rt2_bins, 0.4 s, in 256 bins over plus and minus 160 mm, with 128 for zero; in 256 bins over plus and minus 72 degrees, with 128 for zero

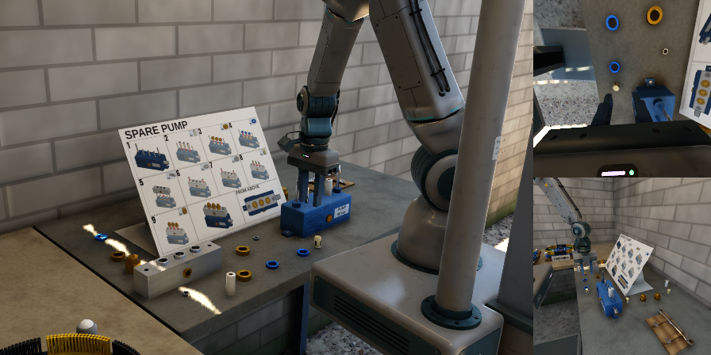R 387 22 126, 1 -1 -100, 99 14 1, 31. Base. Camera -478 844 587, 74 -59 -33, -61 -79 4

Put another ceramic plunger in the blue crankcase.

0 100 213 111 128 128 129 183 128 128 128
